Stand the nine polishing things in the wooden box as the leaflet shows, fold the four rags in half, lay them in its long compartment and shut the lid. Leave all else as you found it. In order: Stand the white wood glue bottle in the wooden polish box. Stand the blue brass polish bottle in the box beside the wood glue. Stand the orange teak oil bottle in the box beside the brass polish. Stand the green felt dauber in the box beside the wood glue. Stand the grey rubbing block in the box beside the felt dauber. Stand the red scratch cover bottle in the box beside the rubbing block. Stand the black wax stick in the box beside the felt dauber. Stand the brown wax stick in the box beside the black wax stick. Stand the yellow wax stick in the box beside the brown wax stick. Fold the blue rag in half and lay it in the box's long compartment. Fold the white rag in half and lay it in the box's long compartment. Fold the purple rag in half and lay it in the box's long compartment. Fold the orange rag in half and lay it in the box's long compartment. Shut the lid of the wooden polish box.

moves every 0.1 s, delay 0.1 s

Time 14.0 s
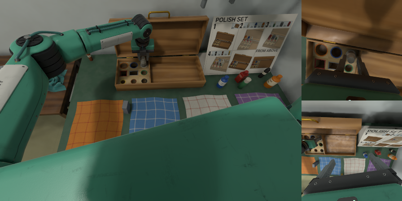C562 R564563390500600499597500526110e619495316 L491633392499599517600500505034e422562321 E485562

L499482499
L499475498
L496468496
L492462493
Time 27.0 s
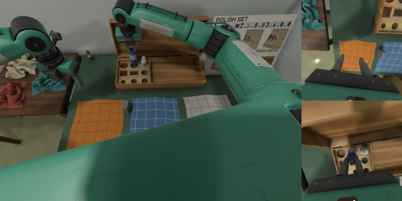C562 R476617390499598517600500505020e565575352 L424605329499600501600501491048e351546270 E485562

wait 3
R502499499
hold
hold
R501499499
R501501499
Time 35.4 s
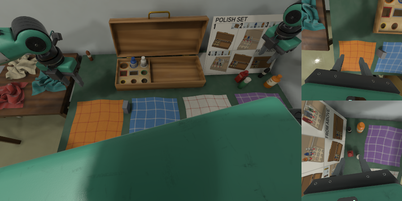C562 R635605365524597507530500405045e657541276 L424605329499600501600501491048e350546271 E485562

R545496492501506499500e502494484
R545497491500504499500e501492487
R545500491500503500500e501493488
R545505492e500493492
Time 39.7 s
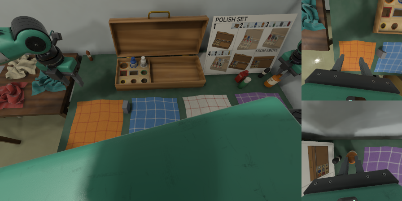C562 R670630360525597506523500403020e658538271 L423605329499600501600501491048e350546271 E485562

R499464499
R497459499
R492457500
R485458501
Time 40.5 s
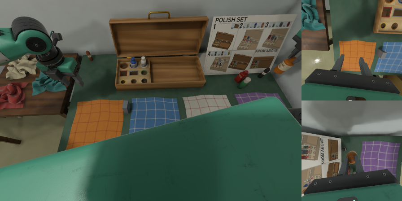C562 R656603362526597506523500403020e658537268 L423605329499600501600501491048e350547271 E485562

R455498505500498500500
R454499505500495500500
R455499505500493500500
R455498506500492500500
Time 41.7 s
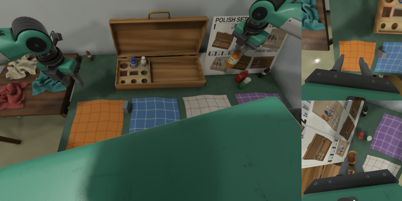C562 R599602370522597514555500416020e652554295 L424605329499600501600501491048e350546271 E485562

R454498505500486500500
R454499506500486500500
R454499506500486500500e477514533
R454499505500486500500
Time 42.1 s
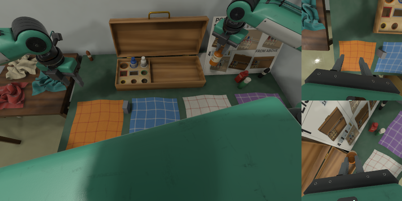C562 R579602373519596519571500430020e644562309 L424605329499600501600501491048e351546271 E485562

R453498505500486500500
R453498506500486501500
R454498506500486501500
R455499505500487500500
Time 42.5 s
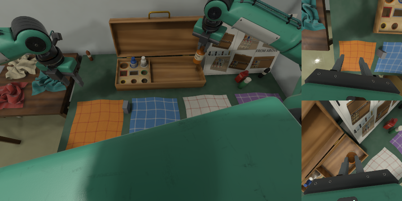C562 R556601376513597522586500449020e629568326 L424605329499600501600501491048e351546271 E485562

R454499505501487500500e468506527
R454498505501487500500
R454498505500487500500
R455499506500487501500
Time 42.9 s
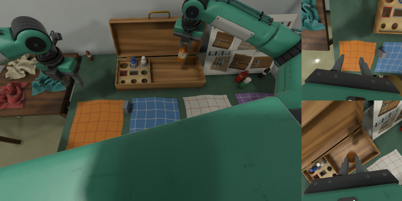C562 R535601379509596525594500467020e614571337 L424605329499600501600501491048e351546271 E485562

R454499506500487501500
R455498505501488500500
R455498505501489500500
R454498505500490500500e461497517
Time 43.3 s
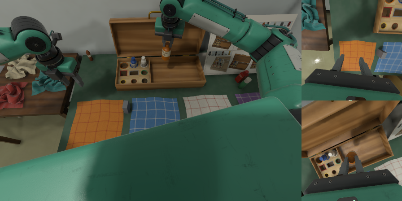C562 R515601382504596526599500486020e598572345 L424605329499600501600501491048e351546271 E485562

R455498505500491500500
R456498505501491501500
R456499505501492501500
R455498505500493501500
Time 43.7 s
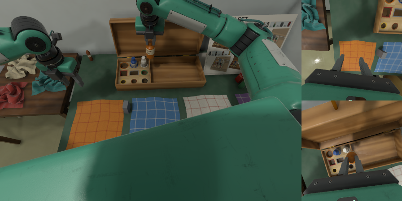C562 R495601385500596526600500500020e581571351 L424605329499600501600501491048e351546270 E485562

R456498505500496500500
R456499505
R456499505e456494504
R457502504e457493502
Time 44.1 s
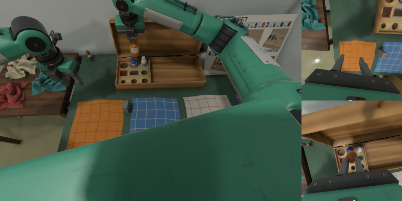C562 R475601387499597526600500505020e561570354 L424605329499600501600501491048e351546270 E485562

R465513503
R476524503
R489528502
R498526500
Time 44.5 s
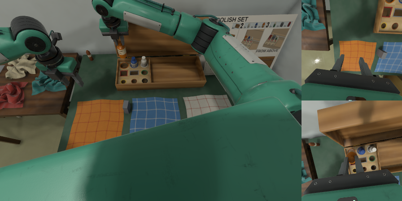C562 R461607389499597526600500505020e552571353 L424605329499600501600501491048e351546271 E485562

R502520499
R502513499
R501506499
hold
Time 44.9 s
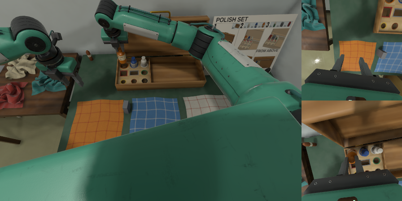C562 R460617389499597526600500505020e551576352 L424605329499600501600501491048e351546270 E485562

hold
R502499499
hold
hold
R502499499
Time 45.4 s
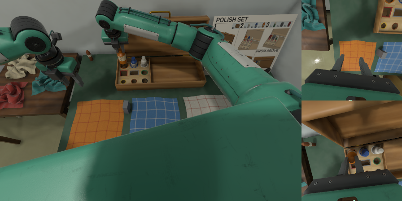C562 R460617389499597526600500505020e551576352 L424605329499600501600501491048e351546270 E485562

R503499499
hold
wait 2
R501500499
R501502499
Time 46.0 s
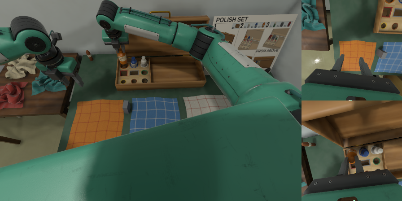C562 R461617389499597526600500505020e552576352 L424605329499600501600501491048e351546270 E485562

R501504499
R501504500
R501504500
R501504499
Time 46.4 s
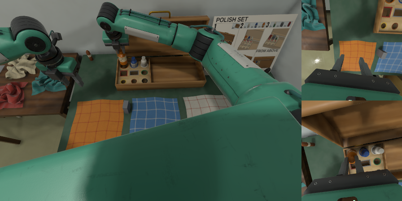C562 R461619389499597526600500505020e551577351 L424605329499600501600501491048e351546270 E485562

R501505499
R501505499
R501504499
R501504499
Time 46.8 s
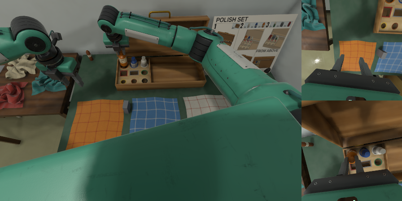C562 R461622389499597526600500505020e551579351 L424605329499600501600501491048e351546270 E485562

R501504500
R501504500
R501504499
R501505499
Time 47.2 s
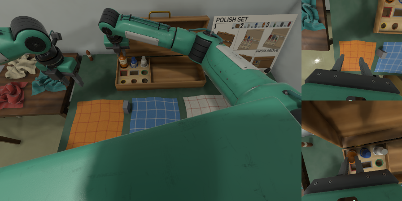C562 R461624389499597526600500505020e551580351 L424605329499600501600501491048e351546270 E485562

R502505499
R502504499
R501504499
R501505500
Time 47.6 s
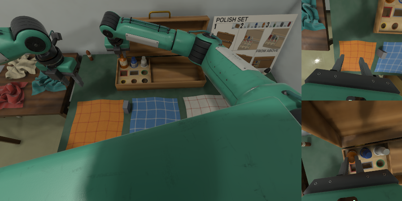C562 R461626389498597526600500505020e552581350 L424605329499600501600501491048e351546270 E485562

R501505500e499499500
R502504499
R502503499
R501504499
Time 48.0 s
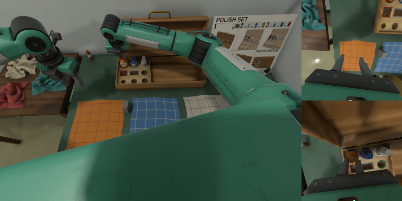C562 R461629389498597526600501505020e552581350 L424605329500600501600501491048e351546270 E485562

R501504500
R501505499
R502505499
R502504499
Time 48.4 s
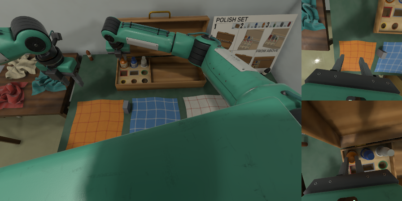C562 R461632389499597526600500505020e552582350 L424605329499600501600501491048e351546270 E485562

R501499500
hold
hold
R502499499
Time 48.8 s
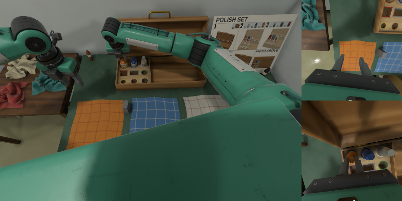C562 R461632389499597526600500505020e551582350 L424605329500600501600501491048e351546270 E485562

hold
hold
R502499499500500500513
hold
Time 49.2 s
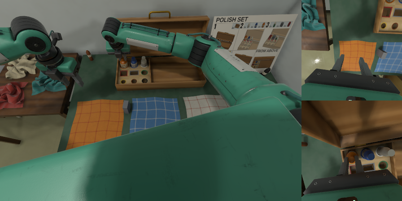C562 R461632389498597526600501505020e552583350 L424605329499600501600501491048e351546271 E485562

hold
hold
hold
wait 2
R501493500
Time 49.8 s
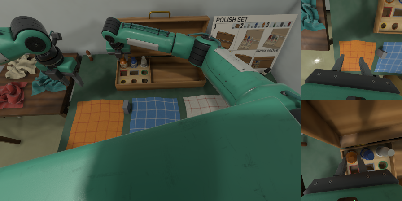C562 R461632389498597526600500505033e552583350 L424605329499600501600501491048e351546270 E485562

R501487499
R501480499
R502473499
R506466498
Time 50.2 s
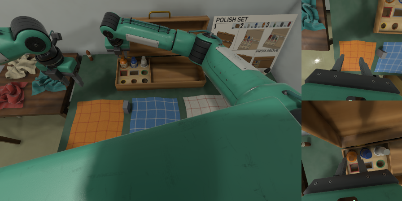C562 R461623389498596526600500505033e552579351 L424605329499600501600501491048e351546270 E485562

R513463497
R526469495e522487505
R538479492e535492503
R544489491
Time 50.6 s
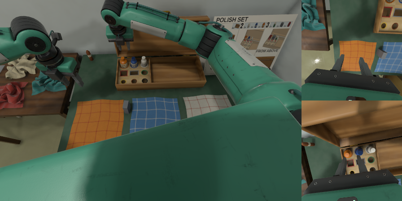C562 R469611388498596526600500505033e558575353 L424605329500600501600500491048e351546271 E485562

R546496491
R547499490
R547499490499500500503
R547499490
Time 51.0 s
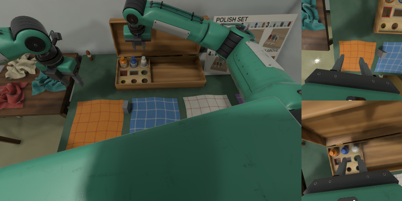C562 R491609383498597526600501505036e582576350 L424605329500600501600501491048e351546270 E485562

R546498491499500499500e541497489
R546499490498500499500e542495487
R545498490
R546498490
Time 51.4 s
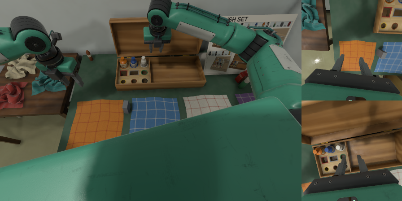C562 R509609380498597525600500505036e596575346 L424605329499600501600501491048e351546270 E485562

R546498490499500500504
R545498490
R545498491499500499500
R545498490498500499500
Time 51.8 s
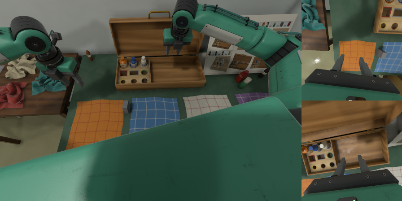C562 R531608376499597524600500505040e619572333 L424605329499600501600501491048e351546271 E485562

R546498490498500500504
R546498490
R546498490499500500500e533484468
R545498490e531481467
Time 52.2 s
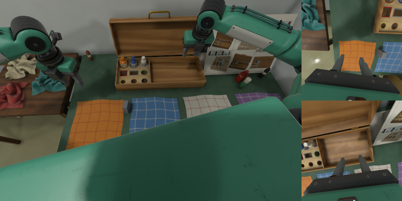C562 R552608372498598521600501505044e636566319 L424605329499600501600501491048e350546271 E485562

R545498490499500499503
R545498490
R545498490499500500500
R546498490499500500500
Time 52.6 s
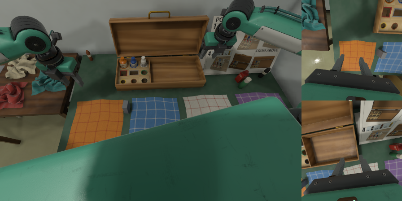C562 R569607368499598520600500505047e645560306 L424605329499600501600501491048e351546271 E485562

R545498490
R545497490499500500500
R545497490499501500503
R545497490
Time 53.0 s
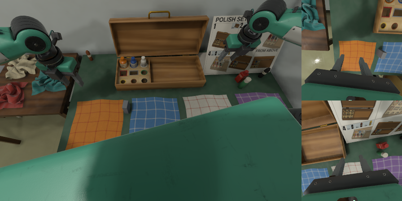C562 R590607364499598519600500505048e654550288 L424605329499600501600501491048e350546271 E485562

R546498490499500499500
R545498490
R544499490
R544502490e502486474
